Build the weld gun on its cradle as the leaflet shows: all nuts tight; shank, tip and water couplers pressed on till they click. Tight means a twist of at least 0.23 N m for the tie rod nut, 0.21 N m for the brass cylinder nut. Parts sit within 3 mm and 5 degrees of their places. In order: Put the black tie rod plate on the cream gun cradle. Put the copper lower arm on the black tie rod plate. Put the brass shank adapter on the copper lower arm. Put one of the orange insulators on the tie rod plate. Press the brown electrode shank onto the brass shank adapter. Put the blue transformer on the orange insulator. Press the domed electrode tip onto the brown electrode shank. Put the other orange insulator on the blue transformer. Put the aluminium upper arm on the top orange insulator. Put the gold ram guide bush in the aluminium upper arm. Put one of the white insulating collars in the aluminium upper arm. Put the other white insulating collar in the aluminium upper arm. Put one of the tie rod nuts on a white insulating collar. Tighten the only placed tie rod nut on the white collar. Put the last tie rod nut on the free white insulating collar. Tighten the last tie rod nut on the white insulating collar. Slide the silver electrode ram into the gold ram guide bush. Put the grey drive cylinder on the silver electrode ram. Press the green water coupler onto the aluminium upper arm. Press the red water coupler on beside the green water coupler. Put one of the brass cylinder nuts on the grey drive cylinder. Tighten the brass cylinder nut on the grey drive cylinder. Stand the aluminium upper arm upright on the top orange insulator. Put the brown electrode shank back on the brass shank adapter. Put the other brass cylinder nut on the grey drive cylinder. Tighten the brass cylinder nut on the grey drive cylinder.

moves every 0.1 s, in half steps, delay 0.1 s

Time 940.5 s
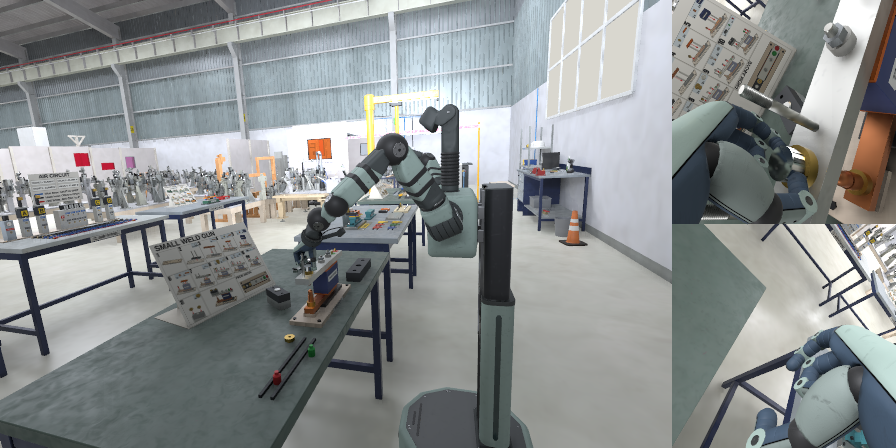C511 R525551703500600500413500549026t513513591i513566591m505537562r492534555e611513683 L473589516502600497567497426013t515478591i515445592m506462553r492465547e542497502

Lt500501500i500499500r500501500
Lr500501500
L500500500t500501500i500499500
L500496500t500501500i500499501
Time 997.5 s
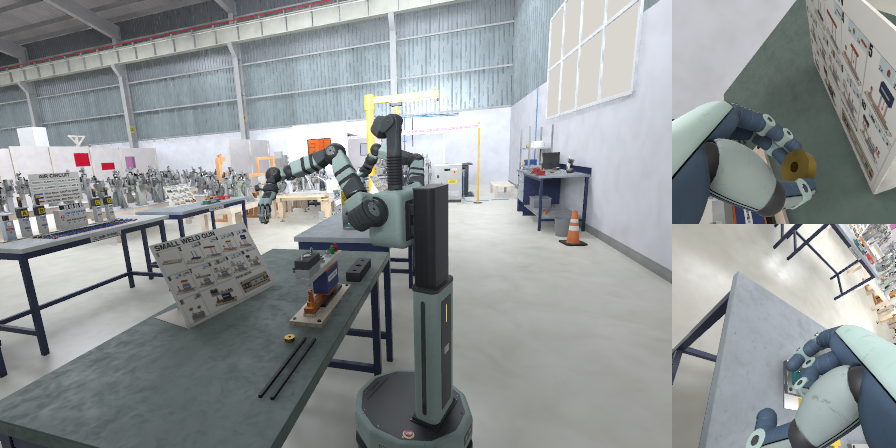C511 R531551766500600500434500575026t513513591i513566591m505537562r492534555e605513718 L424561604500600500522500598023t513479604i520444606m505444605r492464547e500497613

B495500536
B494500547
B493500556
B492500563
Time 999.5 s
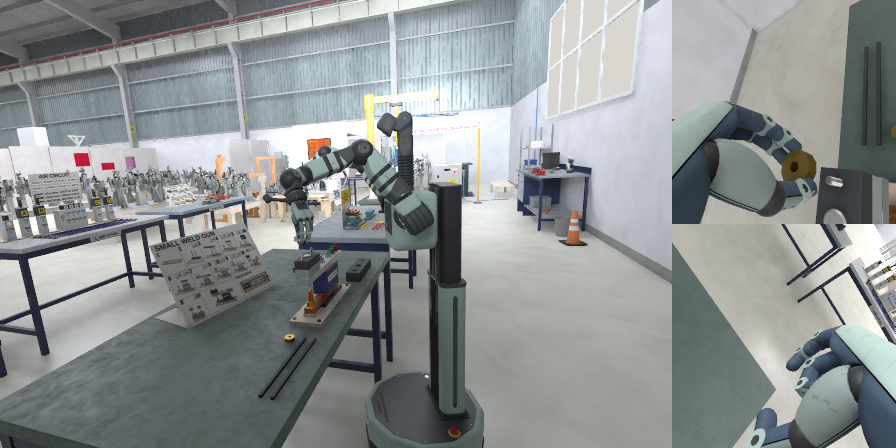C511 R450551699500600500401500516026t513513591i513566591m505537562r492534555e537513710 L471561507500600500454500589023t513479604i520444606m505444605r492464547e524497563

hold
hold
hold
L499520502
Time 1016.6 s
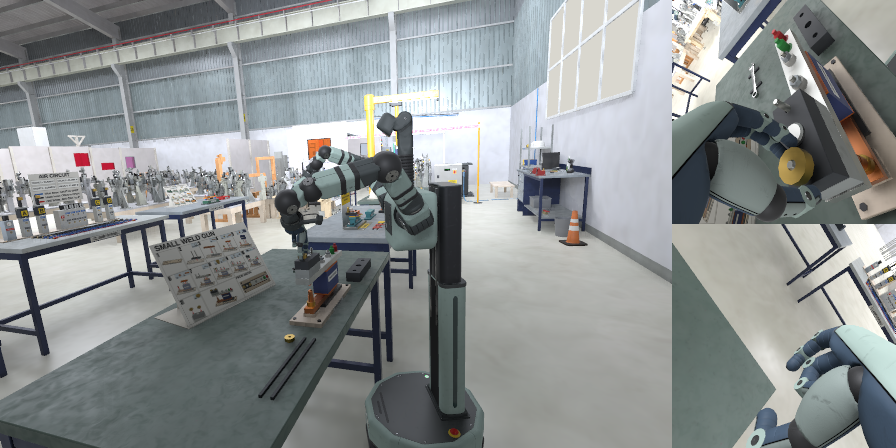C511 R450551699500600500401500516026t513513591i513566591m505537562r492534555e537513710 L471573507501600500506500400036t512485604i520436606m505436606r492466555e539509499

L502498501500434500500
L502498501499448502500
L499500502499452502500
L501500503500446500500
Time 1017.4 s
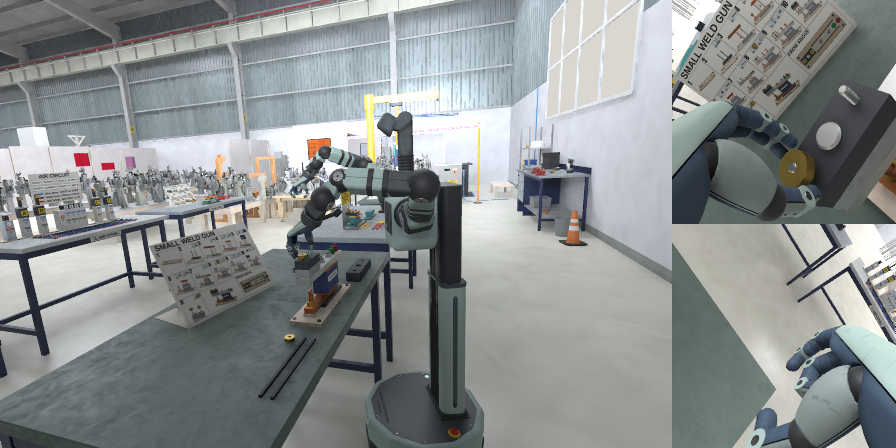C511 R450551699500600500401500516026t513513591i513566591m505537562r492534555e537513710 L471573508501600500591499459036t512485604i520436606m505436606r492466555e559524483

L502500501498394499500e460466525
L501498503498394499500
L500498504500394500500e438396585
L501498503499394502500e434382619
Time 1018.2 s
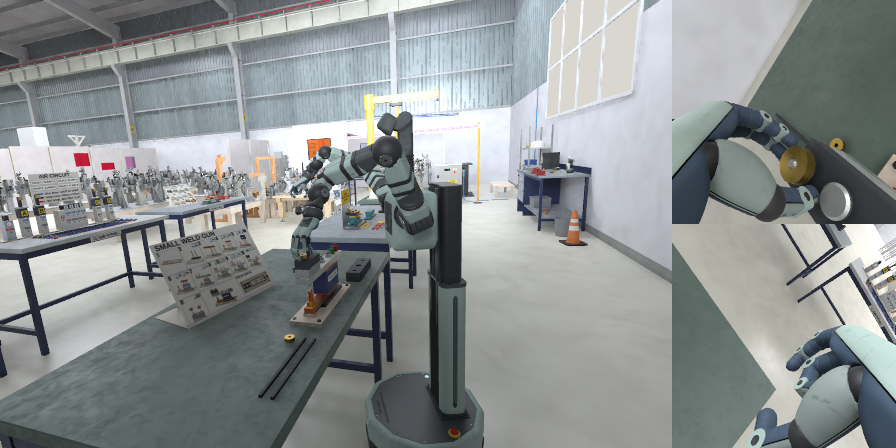C511 R450551699500600500401500516026t513513591i513566591m505537562r492534555e537513710 L471573507501600500539500592035t510484604i520436606m505436606r492466555e538496516

L501498498500394500500e419518636
L502498496500394500500e418544620
L504498497500396500500e417568599
L503498499500404500500
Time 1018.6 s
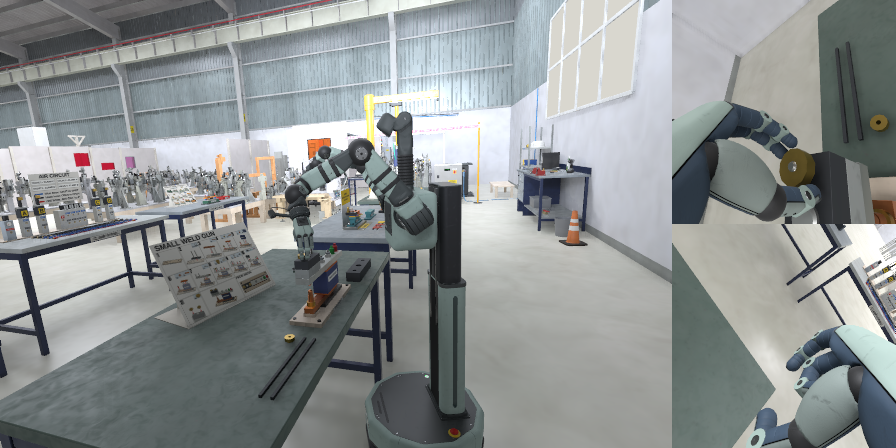C511 R450551700500600500401500516026t513513591i513566591m505537562r492534555e537513710 L471573507501600500460501591036t513485604i520436606m505436606r492466555e520499546

L502498501501440503500
L501500503501478503500
hold
hold
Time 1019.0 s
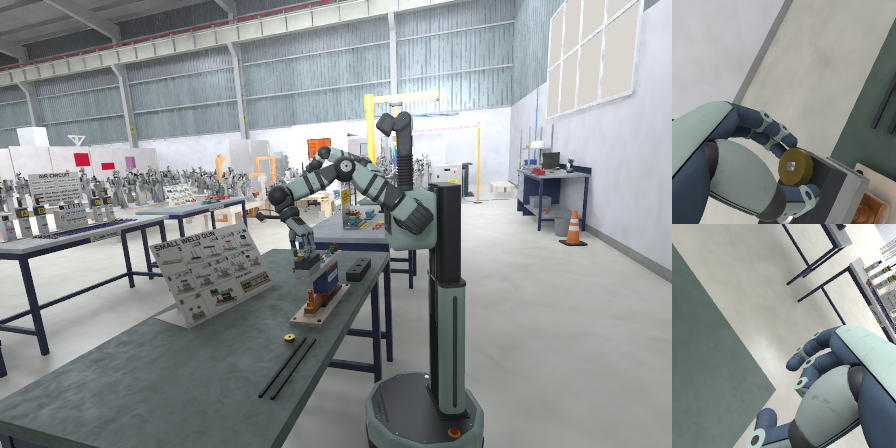C511 R450551699500600500401500516026t513513591i513566591m505537562r492534555e537513710 L470573508500600499422501563036t513485604i520436606m505436606r492466555e509511555

hold
hold
hold
L502502496
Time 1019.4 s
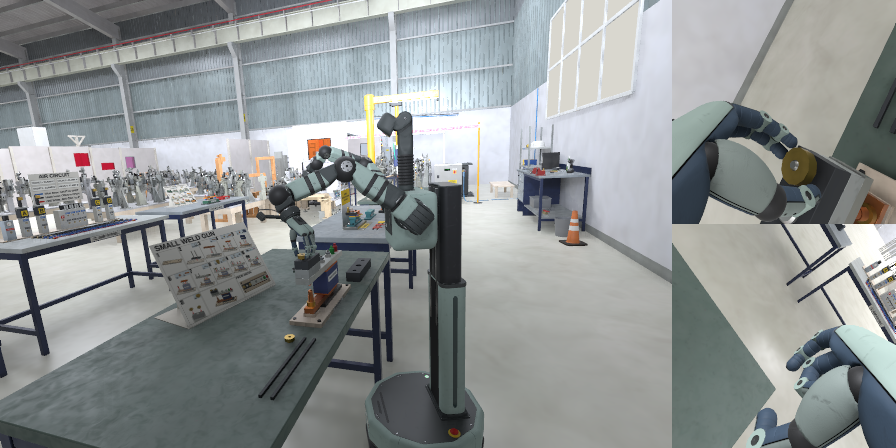C511 R450551700500600500401500516026t513513591i513566591m505537562r492534555e537513710 L471573508500600499422501563036t513485604i520436606m505436606r492466555e509511555

L504502497
hold
hold
hold
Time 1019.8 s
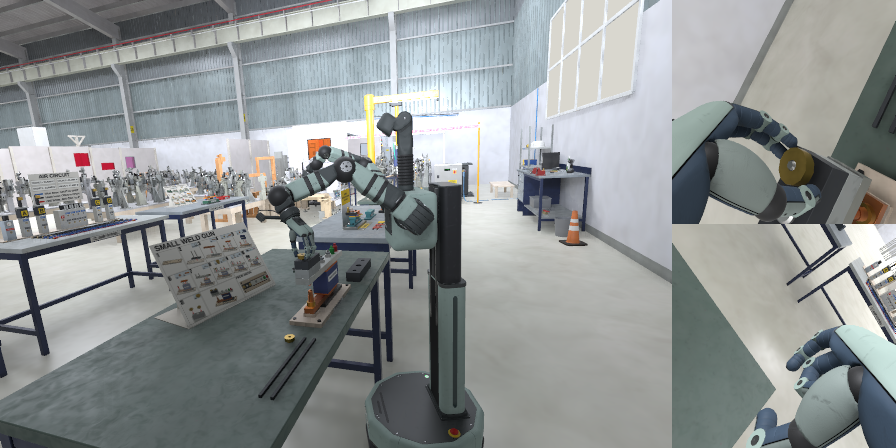C511 R450551699500600500401500516026t513513591i513566591m505537562r492534555e537513710 L471573508500600499422501563036t513485604i520436606m505436606r492466555e509511555

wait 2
Le491514500
Lt500498500i500503500m500504500
L503500499500502500500t500495500i500506500m500506500
Lm500506500
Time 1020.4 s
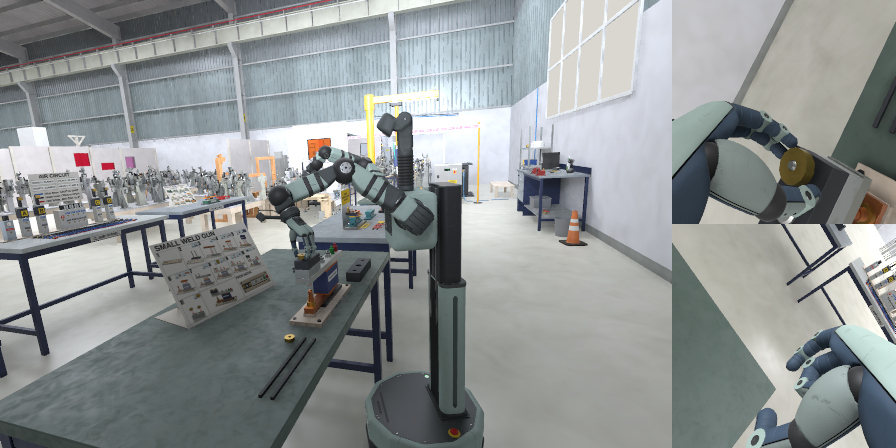C511 R450551700500600500401500516026t513513591i513566591m505537562r492534555e537513710 L471573508500600500422501563035t513485604i520437606m505437606r492466555e508512555

Lt500496500i500506500m500506500
L504502497t500496500i500506500m500501500
Lt500496500i500501499
L504502497500514500500t500496499i500503499m500504498
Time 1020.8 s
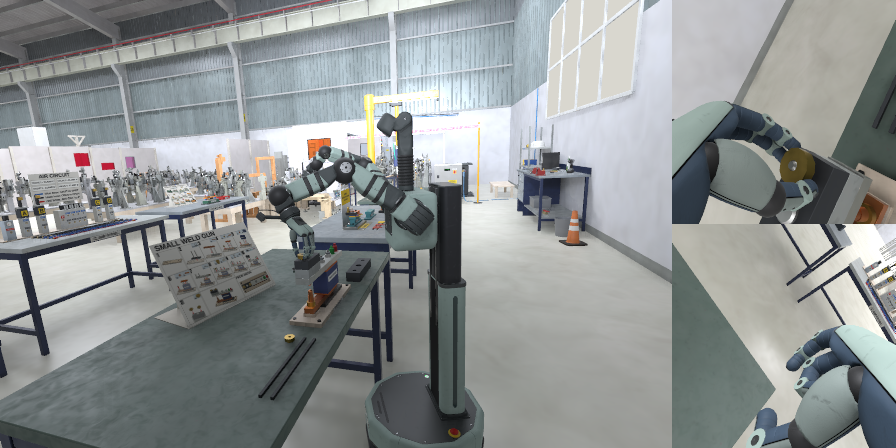C511 R450551699500600500401500516026t513513591i513566591m505537562r492534555e537513710 L471573508501600499423501564025t513480605i520443606m505443606r492466555e509512555

L505502496501548498500t501491498i499505499m500507498r500500498e543444473
L506500497501580498500t501487496i499508498m500509497
L505500498502596501500t501488497i499506498m500506498r500500497
L503500499501604503500t500490498i500505499m500504499
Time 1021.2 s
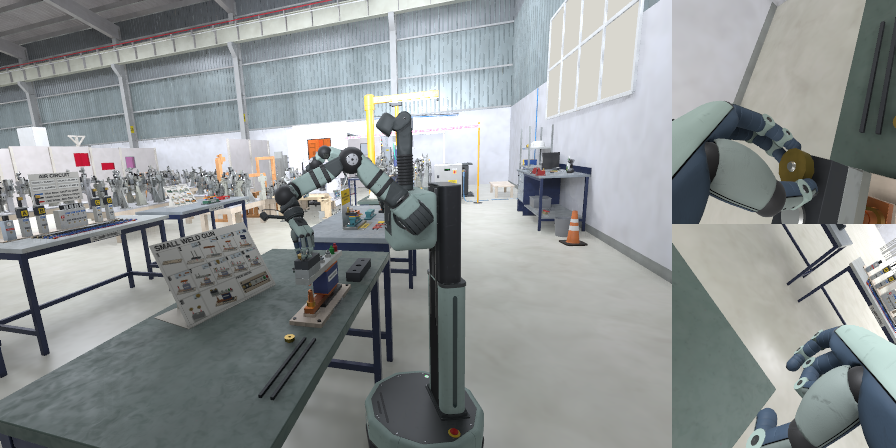C511 R450551700500600500401500516026t513513591i513566591m505537562r492534555e537513710 L471573508502600500448501585023t513480604i520444605m505445605r492466554e517501550

L501500498499606502500t499489497r500500498
L503500499500606500500t499487496i499507498m500505498r500500498
L503500499500606500500m500506498r500500498
L503500499500602500500r500500498
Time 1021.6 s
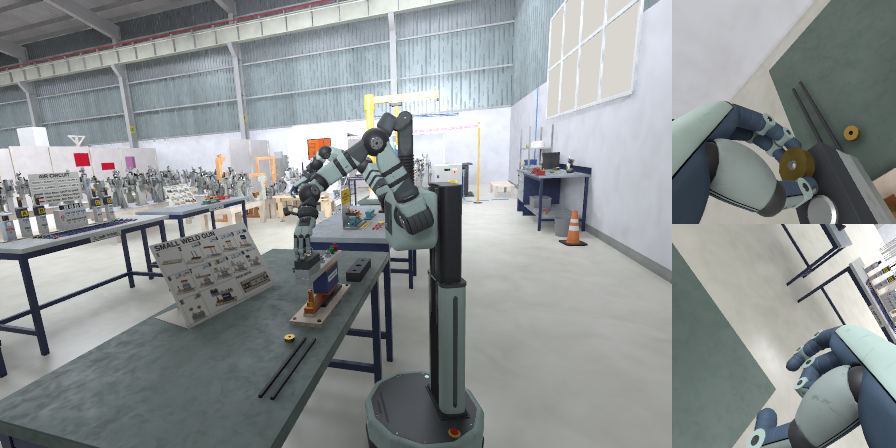C511 R450551699500600500401500516026t513513591i513566591m505537562r492534555e537513710 L471573508501600499524500597022t514479604i520443606m505444605r492466551e537489539

L503500499500574500500t500488497r500500498
L503500499500544500500r500499498e532512438
L502502501501530498500e520534405
L502500501501528498500e517558376
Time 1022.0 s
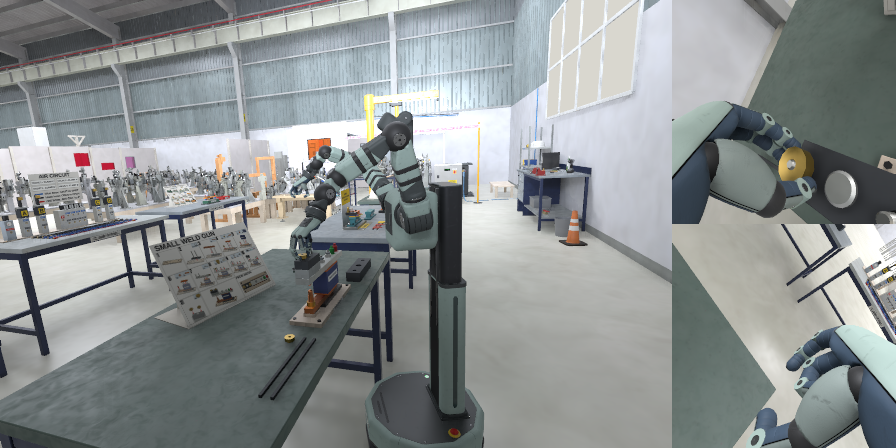C511 R450551699500600500401500516026t513513591i513566591m505537562r492534555e537513710 L471573508500600499573501569022t513478604i520443605m505444606r492466549e550488525

L503500499500528500500e516560391
L503500499500528500500m500508497r500499499e513554419
L503500499501528498500e510552433
L502500501501542498500
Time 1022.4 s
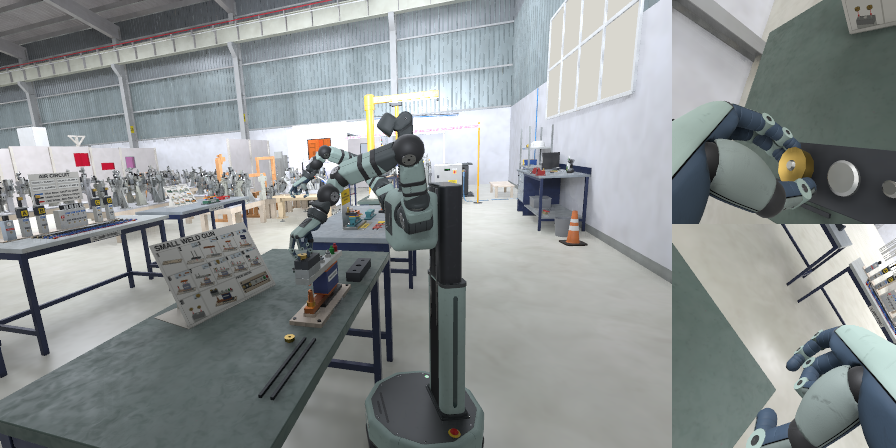C511 R450550699500600500401500516026t513513591i513566591m505537562r492534555e537513710 L471573508500600499586500551022t513479604i520444605m505444605r492465548e554499503

L502500501500566500500
L502500501500584500500e515620413
L502500501501596498500e502612436
L502500501500604500500e489580465
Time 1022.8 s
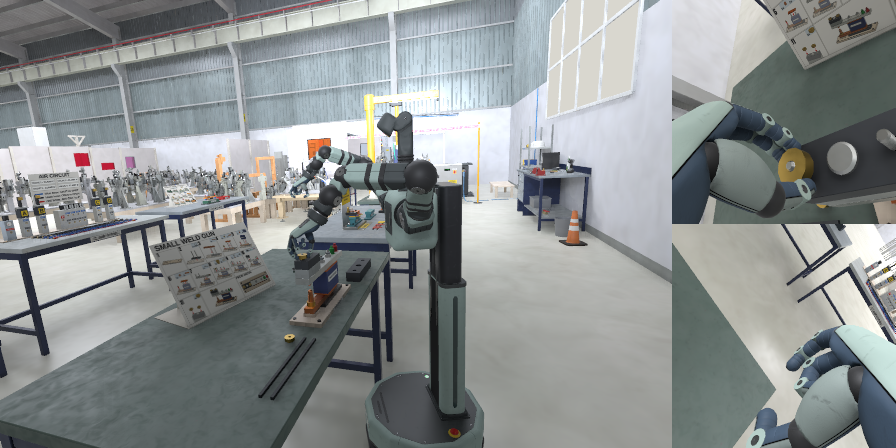C511 R450551699500600500401500516026t513513591i513566591m505537562r492534555e537513710 L471573507500600499600500508022t512479604i520444605m505444605r492464547e558520485

L502500501500606500500t501491498i499505499m500504499
L502500501498606499500
L502500501497608501500t500489498i499506499m500505499
L503500499499608502500t500487497i499507498m500506498
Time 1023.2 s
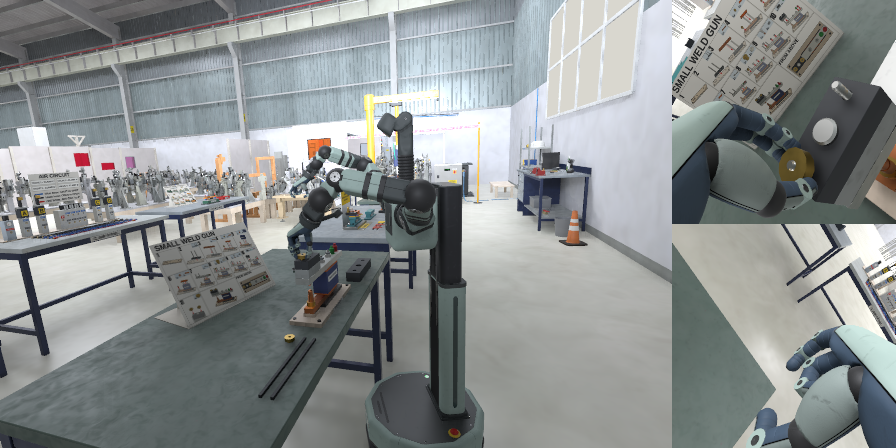C511 R450551699500600500401500516026t513513591i513566591m505537562r492534555e537513710 L471573507501600500576499435023t513479604i520444605m505445605r492464547e554527482

L503500499500606500500
L502500501498606499500i499508498
L502500501500608500500t499488497e396448610
L503498499500608500500e416470598
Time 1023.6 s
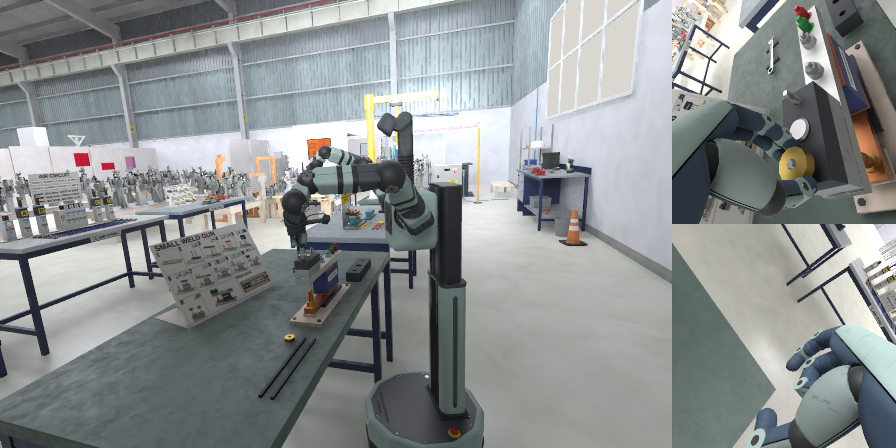C511 R450551699500600500401500516026t513513591i513566591m505537562r492534555e537513710 L471573508501600500506500400022t514478604i520443605m505445605r492464547e535514498

L504498497498608499500e432490580
L505498498498606499500e445504564
L504498497498606499500e454512550
L504498497497606501500e461510550
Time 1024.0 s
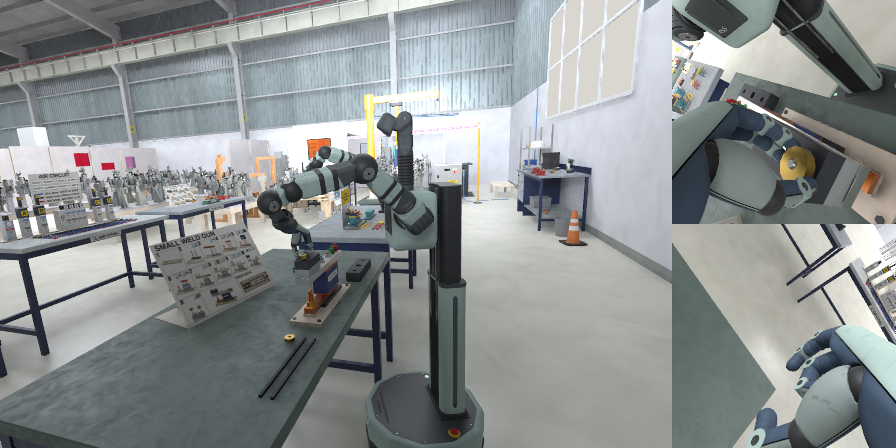C511 R450551699500600500401500516026t513513591i513566591m505537562r492534555e537513710 L470573508501600500432501427022t513478604i520443606m505445605r492464547e520510515

L504498497497606501500
L504498497500596500500e473500556
L503498499500558500500
hold
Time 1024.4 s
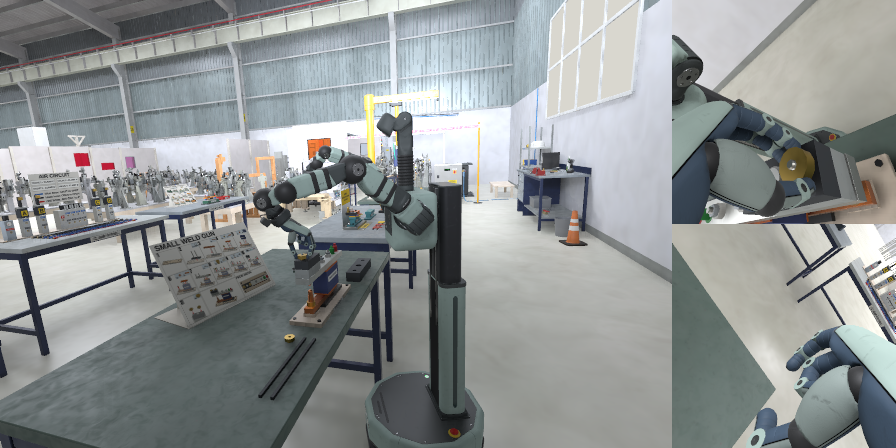C511 R450551700500600500401500516026t513513591i513566591m505537562r492534555e537513710 L471573508501600500400501496022t512478604i520443606m505444606r492464547e514510527

hold
hold
Lt500492498i500506498m500505498
L502498496t500498500i500502500m500501500
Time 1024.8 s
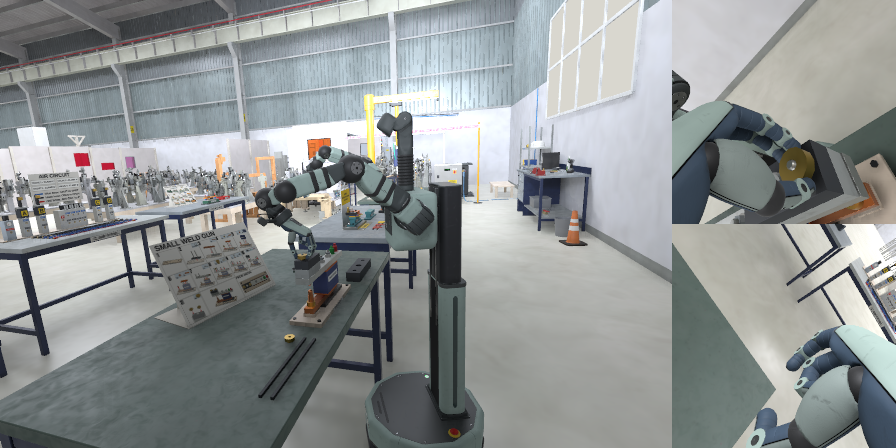C511 R450551699500600500401500516026t513513591i513566591m505537562r492534555e537513710 L471573508501600499400501504022t512478604i520443606m505444606r492464547e513510529

L502498496500498500500t500501500i500499500m500499500
L504498497500490500500
L504500497502454501500t500501500i500499500m500499500
L502500496501414503500
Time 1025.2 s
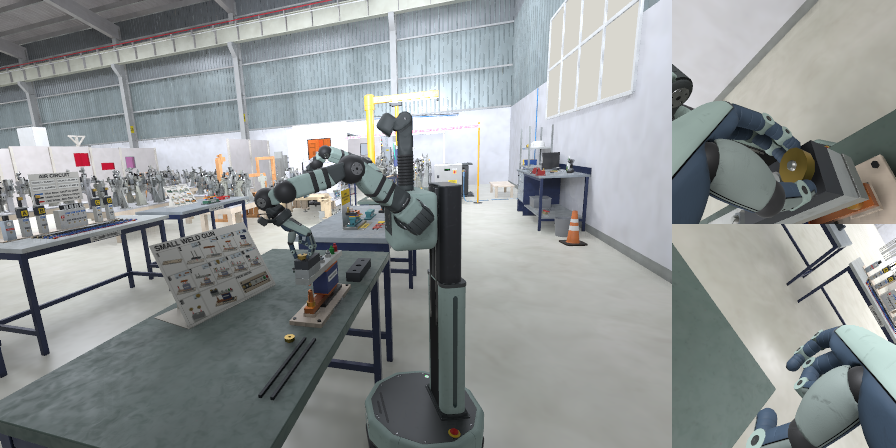C511 R450551700500600500401500516026t513513591i513566591m505537562r492534555e537513710 L471573508501600499400501497026t512480604i520442606m505442606r492464547e513510528

L504500497501396503500t501503500i499496500m500497500
L505500498502394501500t501506500i499494500m500493499r500501503
L503500499502394501500t501504500r500502505
L502500501500394500500i500498499m500497499r500502505
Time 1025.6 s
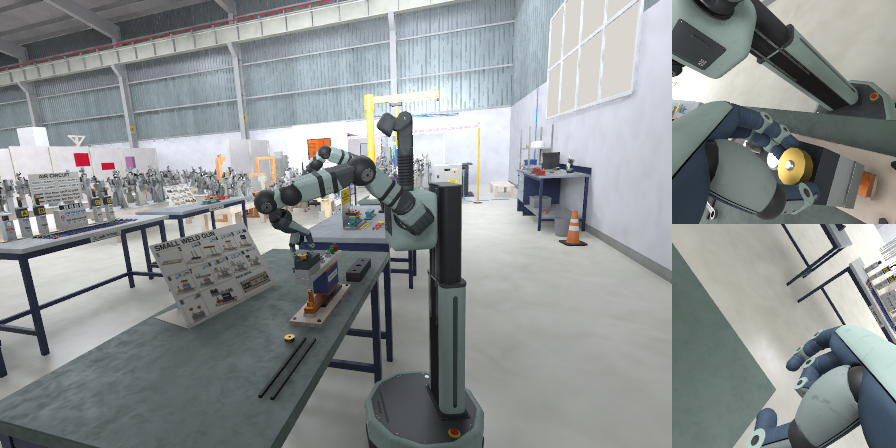C511 R450551699500600500401500516026t513513591i513566591m505537562r492534555e537513710 L471573507500600500431500428034t512484604i519437606m505437605r492465549e520511514

L504500502500394500500r500501505
L504498500501394503500
L504498500501396503500i501500500m500501500
L504498500500400500500r500500501
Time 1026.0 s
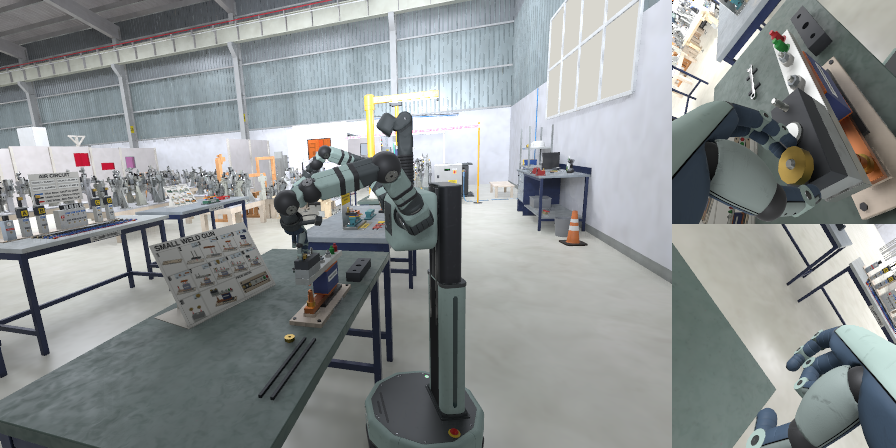C511 R450551699500600500401500516026t513513591i513566591m505537562r492534555e537513710 L471573507500600500504500400036t513485604i519437605m505436605r492466554e536509501

L502500501500418500500e568514461
L499500502502438501500
L500498500500446500500
L499498502499446502500e533530470
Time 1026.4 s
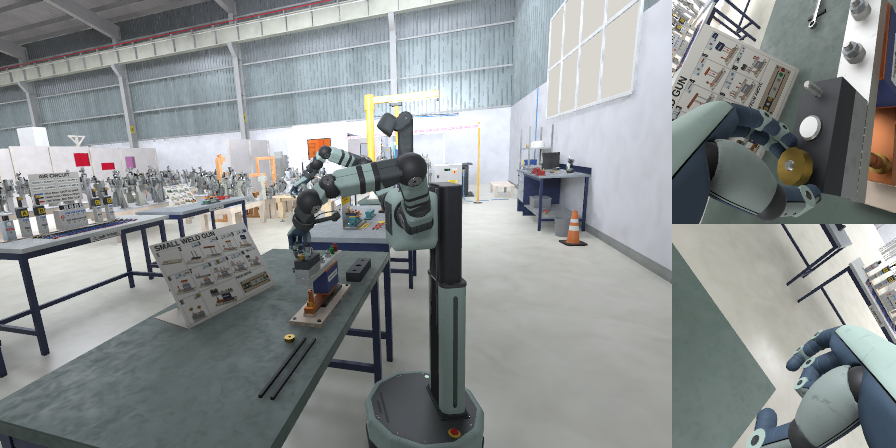C511 R450551699500600500401500516026t513513591i513566591m505537562r492534555e537513710 L471574508501600500558500419036t513485604i520437605m505437605r492466555e552511492

L501500503499436502500
L504500500500422500500
L505498498500410500500e507558470
L503498499500400500500e486530488
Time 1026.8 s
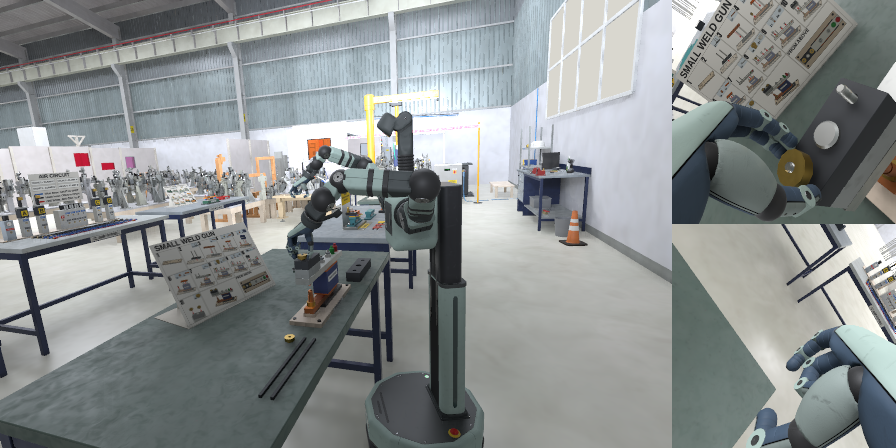C511 R450551699500600500401500516026t513513591i513566591m505537562r492534555e537513710 L471574508501600500591499459036t513485604i520437605m505437605r492466555e559522483

L502498501500394500500e468488510
L501498503500394500500
L501498503500394500500
L501500503500394500500e431394599
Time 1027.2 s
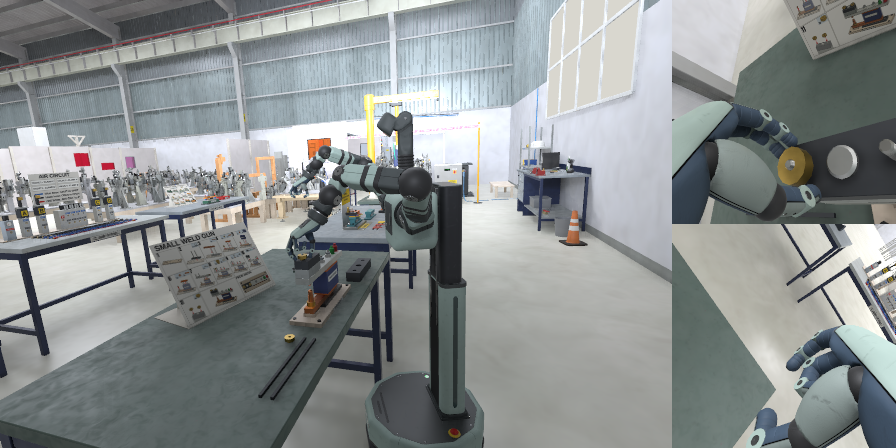C511 R450551699500600500401500516026t513513591i513566591m505537562r492534555e537513710 L471573507501600500593499536036t513485604i520437605m505437605r492466555e554521485

L502500501500394500500e428390631
L503498499500392500500e426406653
L503498499499392502500e423438658
L500498500499392502500e422470656
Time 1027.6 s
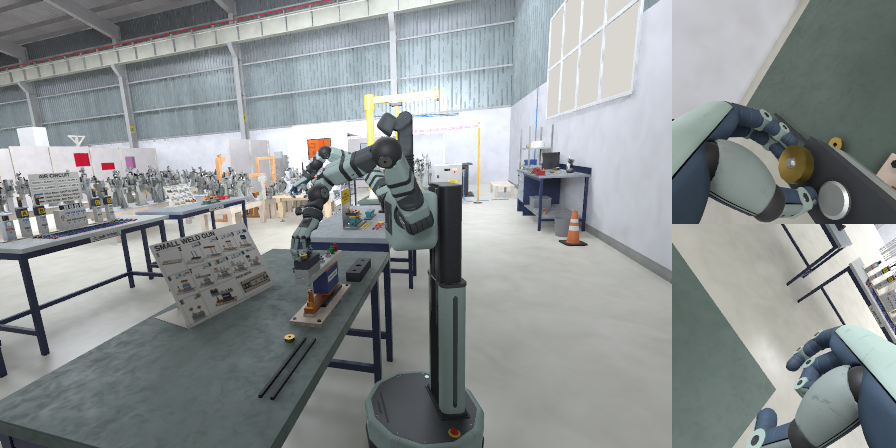C511 R450551699500600500401500516026t513513591i513566591m505537562r492534555e537513710 L471573507501600500539500592034t509483604i520437605m505437605r492466555e539499511

L499498502502394501500t504503500e420502646
L500498500502394501500e418530629
L502498496500392500500t501502500e414556613
L505498496500394500500t499501500e411580594
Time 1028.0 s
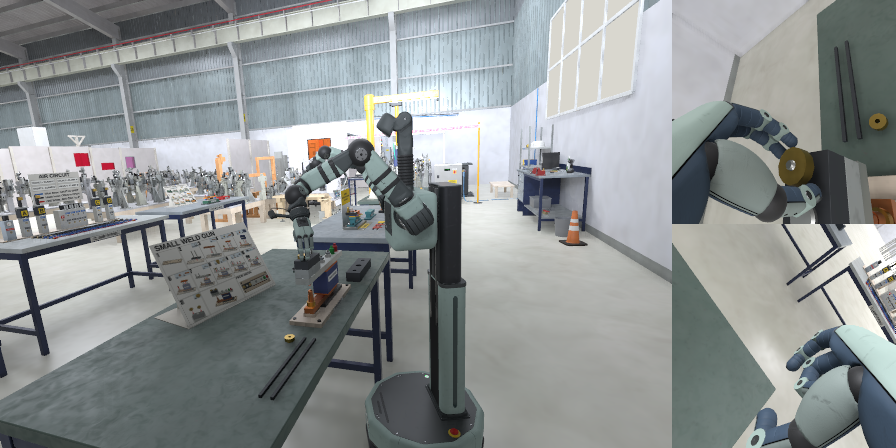C511 R450551700500600500401500516026t513513591i513566591m505537562r492534555e537513710 L471574508501600500460501591036t513485604i520437605m505437605r492466555e522498542

L502498501499420502500t499500500
L501498503499464502500
L504498500502492501500
hold
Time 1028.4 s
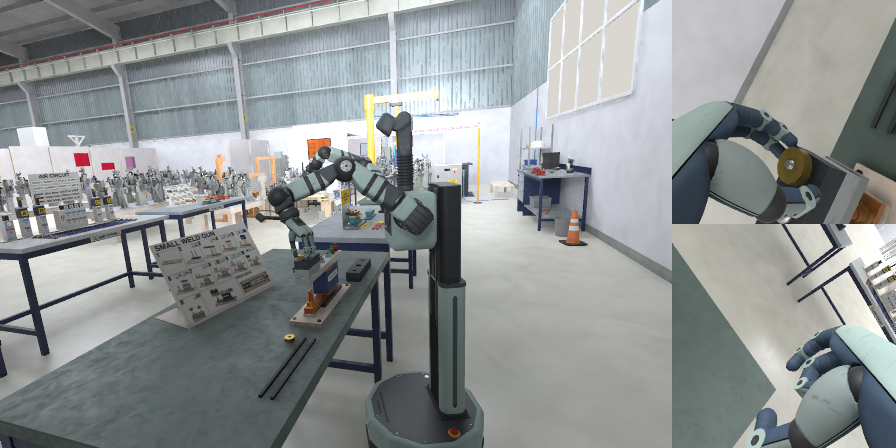C511 R450551699500600500401500516026t513513591i513566591m505537562r492534555e537513710 L470573508500600499423501563036t513485604i520437605m505437605r492466555e509510555

L506500497
Lt500497500i500503500m500503500
L504502497t500495500i500504500m500504500
Li500504500m500504500
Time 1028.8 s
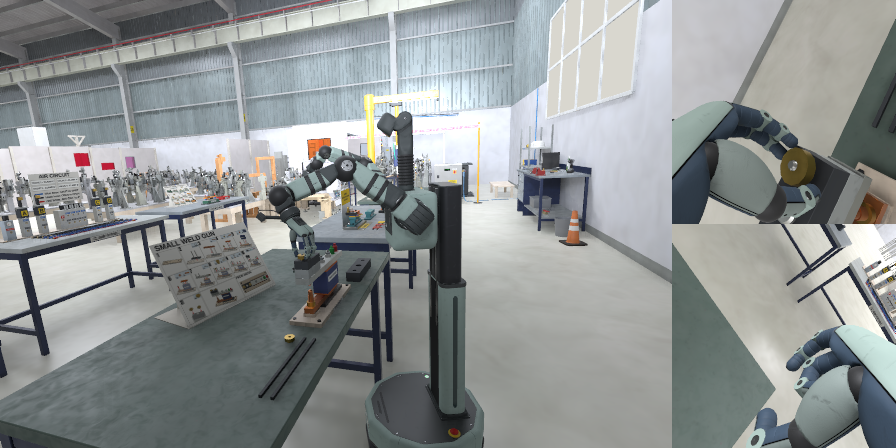C511 R450551700500600500401500516026t513513591i513566591m505537562r492534555e537513710 L471573508500600500423500564033t513484604i520438605m505438605r492466555e509510555

Lt500496500i500504500m500504500
L505500498t500497500i500504500m500504500
Lt500500501i500504500m500504500
Lt500502500i500499500m500504500
